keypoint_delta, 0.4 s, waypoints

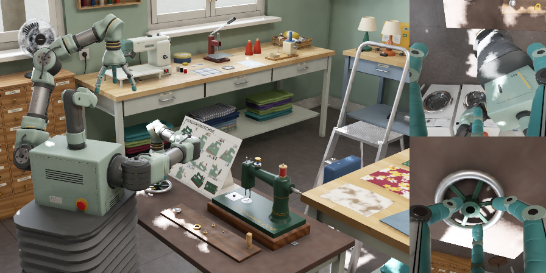R -216 1085 2253, 0 100 -1, -85 -1 -52, 48, tips 0 -32 147, 28 16 146, -28 16 146. L -357 598 2088, 0 100 0, 94 0 -34, 142, tips 0 82 147, 71 -41 147, -71 -41 147. Base. Camera 1150, 0 36 93, 100 0 0

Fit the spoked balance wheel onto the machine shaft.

R493506518491499508510500497t500500500i500500500m500500500 L500500500 B500500500
